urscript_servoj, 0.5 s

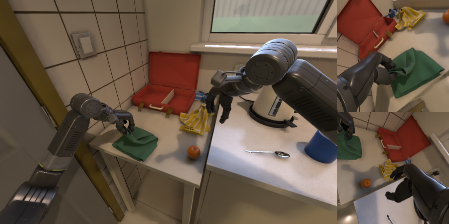R joints 93 20 -59 92 67 -89 30, 541 -6 1051, 0 0 -100, 82 57 0, 46, tips 15 17 124, 24 77 125, 6 78 125, -10 40 66, -21 39 60. L joints 38 45 -2 107 55 -93 1, 509 350 910, 2 -1 -100, -95 30 -2, 0, tips 16 -41 123, 24 -56 125, 5 -55 124, -10 -43 56, -22 -42 51. Torso joints 225. Base. Head 17 29. Camera 135 29 1329, 78 26 -57, 30 -95 -3
servoj([1.6260, 0.3485, -1.0231, 1.5985, 1.1763, -1.5499, 0.5198]) # right
rq_move(133) # right
set_thumb([0.015, 0.017, 0.124]) # right
set_index([0.024, 0.077, 0.125]) # right
set_middle([0.006, 0.078, 0.125]) # right
set_ring([-0.010, 0.040, 0.066]) # right
set_little([-0.021, 0.039, 0.060]) # right
servoj([0.6610, 0.7874, -0.0419, 1.8730, 0.9620, -1.6217, 0.0153]) # left
rq_move(255) # left
set_thumb([0.016, -0.041, 0.123]) # left
set_index([0.024, -0.056, 0.125]) # left
set_middle([0.005, -0.055, 0.124]) # left
set_ring([-0.010, -0.043, 0.056]) # left
set_little([-0.022, -0.042, 0.051]) # left
set_torso([0.225])
set_base([0.000, 0.000, 0.0000])
set_head([0.3042, 0.5063])

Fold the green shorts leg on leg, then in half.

servoj([1.6258, 0.3485, -1.0231, 1.5976, 1.1763, -1.5495, 0.5191]) # right
rq_move(134) # right
set_middle([0.006, 0.077, 0.125]) # right
servoj([0.4178, 0.7736, 0.1284, 2.0059, 0.9446, -1.4436, -0.0004]) # left
set_thumb([0.017, -0.056, 0.117]) # left
set_index([0.022, -0.048, 0.121]) # left
set_middle([0.005, -0.048, 0.121]) # left
set_little([-0.021, -0.042, 0.051]) # left
set_base([0.000, 0.000, -0.0001])
set_head([0.3052, 0.5062])
